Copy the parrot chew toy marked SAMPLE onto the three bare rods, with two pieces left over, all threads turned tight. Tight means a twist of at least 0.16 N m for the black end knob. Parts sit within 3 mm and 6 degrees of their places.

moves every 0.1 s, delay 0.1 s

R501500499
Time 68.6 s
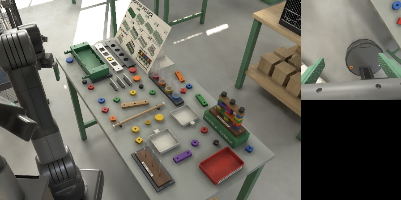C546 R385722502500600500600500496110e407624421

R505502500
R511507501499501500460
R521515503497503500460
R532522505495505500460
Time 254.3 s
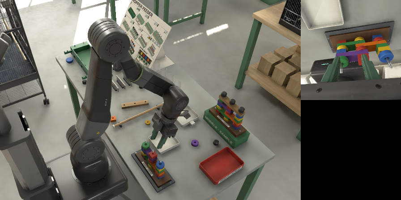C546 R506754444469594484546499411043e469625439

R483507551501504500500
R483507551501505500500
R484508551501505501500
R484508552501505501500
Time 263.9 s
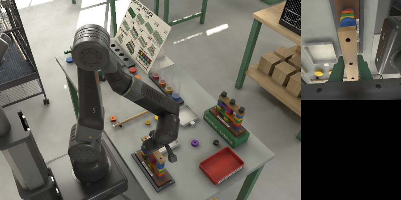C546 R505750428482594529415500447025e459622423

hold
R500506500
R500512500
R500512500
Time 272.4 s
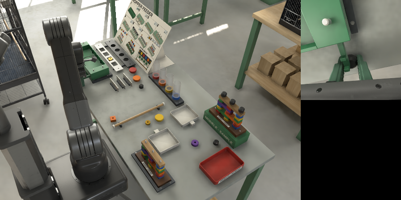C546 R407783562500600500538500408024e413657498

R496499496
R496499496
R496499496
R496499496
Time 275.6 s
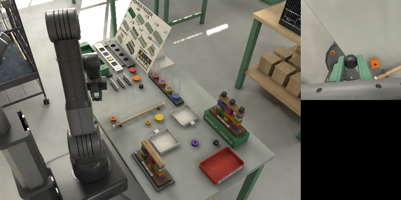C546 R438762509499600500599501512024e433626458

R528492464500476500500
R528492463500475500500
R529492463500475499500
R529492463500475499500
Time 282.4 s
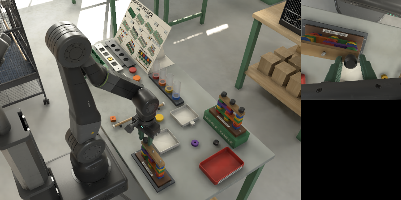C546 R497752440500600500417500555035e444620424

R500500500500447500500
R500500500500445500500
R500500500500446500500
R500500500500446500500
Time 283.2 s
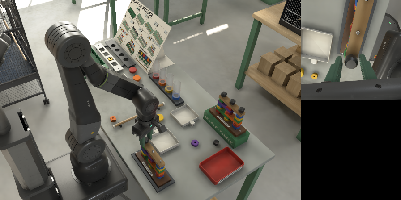C546 R497752440500600500452500412035e443620424

R500500500500446501500
R500500500500446500500
R500500500500446500500
R500500500500445500500
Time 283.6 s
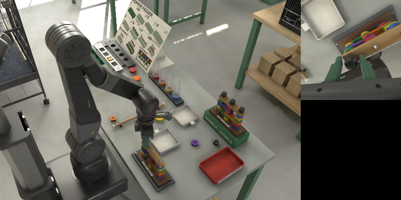C546 R497752440500600500533500406035e444620424

R500500500500445500500
R500500500500446500500
R500500500500446500500
R500499500500446500500
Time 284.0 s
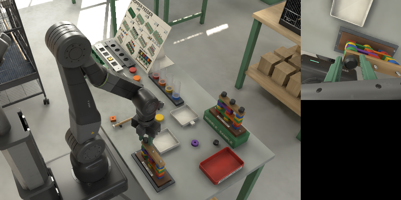C546 R497752440500600500588500452035e444620424

R500499500500446500500
R500500500500445500500
R500500500500445500500
R500500500500446500500
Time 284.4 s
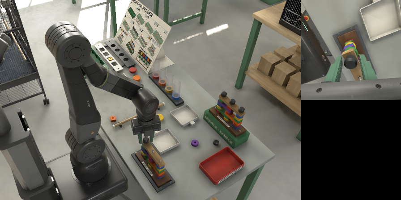C546 R497752440500600500590500543035e443620424

R500500500500446500500
R500500500500447500500
R500500500500456500500
R500500500500469500500
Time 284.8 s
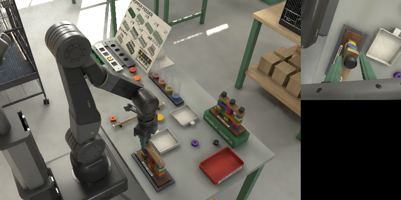C546 R497752440500600500542500591035e444620424

R500500500500483500500
hold
hold
R500500500500501500465
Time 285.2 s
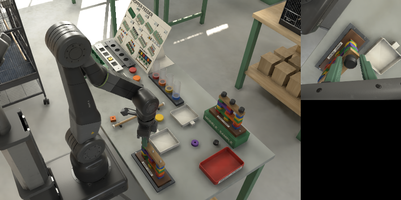C546 R497752440500600500521500598035e444620424

hold
hold
hold
hold
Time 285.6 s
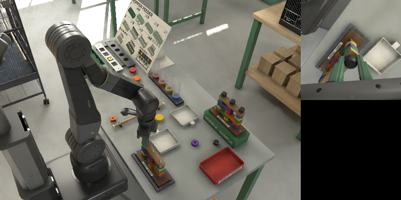C546 R497752440500600500522500598024e444620424

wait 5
R500500500500523500500
R500500500500546500500
R500500500500553500500
R500500500500554500500
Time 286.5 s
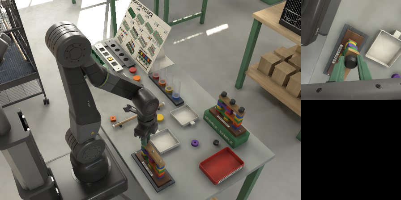C546 R497752440500600500553500585024e444620424

R500500501500555500500
R500500501500555500500
R500500501500554500500
R500500501500554500500
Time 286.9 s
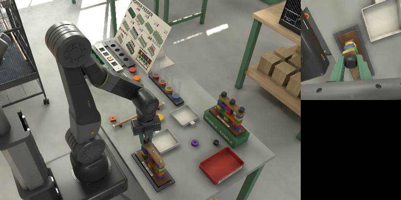C546 R497752440500600500600500507024e444620424

R500500501500555500500
R500500500500555500500
R500500500500554500500
R500500500500554500500
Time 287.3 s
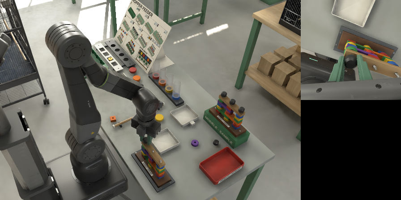C546 R497752440500600500572500431024e444620424

R500500500500554500500
R500500500500555500500
R500500500500555500500
R500500500500554500500
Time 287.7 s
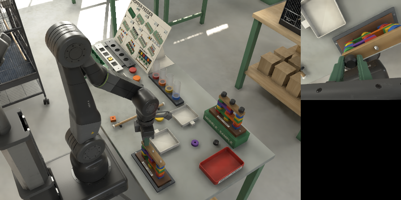C546 R497752440500600500497500400024e444620424

R500500500500554500500
R500500500500555500500
R500500500500555500500
R500500500500554500500
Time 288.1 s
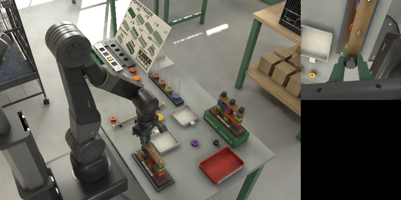C546 R497752440500600500424500436024e444620424

R500500500500554500500
R500500500500555500500
R500500500500555500500
R500500500500552500500
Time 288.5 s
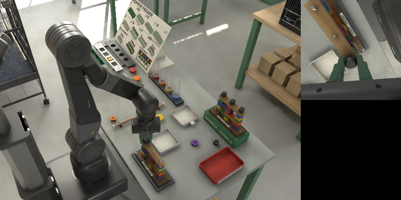C546 R497752440500600500400500503024e444620424

R500500500500543500500
R500500500500532500511
R500500500500517500500
R500500500500505500500
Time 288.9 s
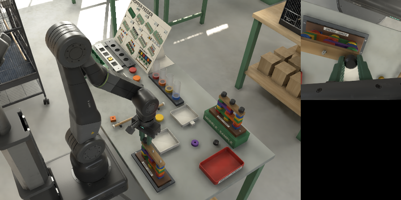C546 R497752440500600500423500564024e444620424

hold
R500500500500500500500
hold
R500500500500496500500
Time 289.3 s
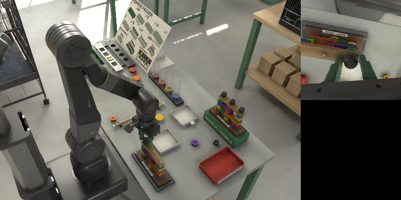C546 R497752440500600500426500567035e444620424

R500500500500477500500
R500500500500456500500
R500500500500447500500
R500500500500446500500
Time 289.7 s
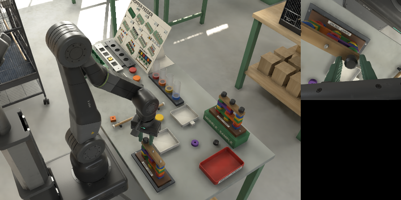C546 R497752440500600500402500518035e444620424

R500499500500446500500
R500499500500446500500
R500500500500445500500
R500500500500445500500
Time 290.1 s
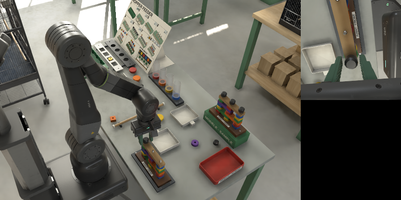C546 R497752440500600500421500439035e444620424

R500500500500446501500
R500500500500446501500
R500500500500446500500
R499500500500446500500
